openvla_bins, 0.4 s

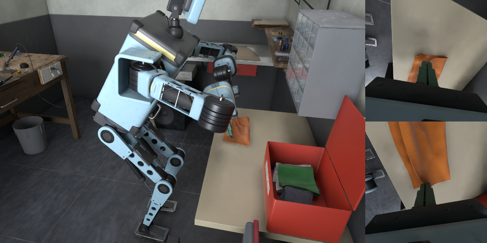R 210 50 1199, 33 86 40, 92 -19 -35, 2. L 259 -55 1385, 32 89 31, 92 -21 -34, 2. Base. Camera 672, 0 -87 -49

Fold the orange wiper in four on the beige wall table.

119 140 137 128 128 128 0 119 140 137 128 128 128 0 128 128 128
